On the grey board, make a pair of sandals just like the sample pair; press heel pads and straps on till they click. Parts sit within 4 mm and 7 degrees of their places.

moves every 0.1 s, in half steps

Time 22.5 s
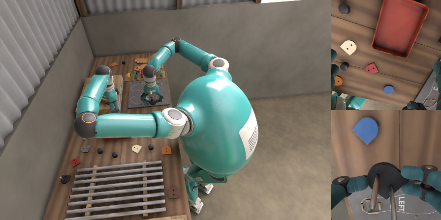C545 R464713482499600500400499499039t500470630i512526631m488527630e506649545 L419685443501600501467500594126t500575645i512426647m488426647e419630368

R501500542498584499500t500506497
R502500545498590499500t500507497i500494498
R502500545500590500500t500508497m500495499e531490522
R502502545500590500500e529488519
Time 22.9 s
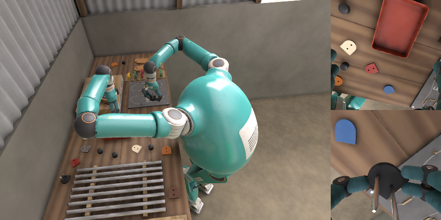C545 R465713492499600500421499561038t500471629i512526631m488527631e513649550 L419684443501600501467499594126t500575645i512426647m488426647e419630368

R502500545500590500500i500493497m500494498e529492519
R503502548498592499500e530496520
R501500547498592499500
R502500545498590499500
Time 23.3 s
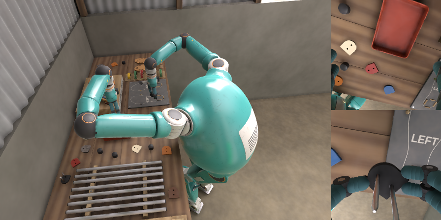C545 R465713503499600499479501598038t500471629i512526631m488527631e519647555 L419684443501600501467500594126t500575645i512426647m488426647e419630368

R502500545500590500500
R502502545500592500500
R502502545500592500500e527494513
R502500545498590499500e526490510
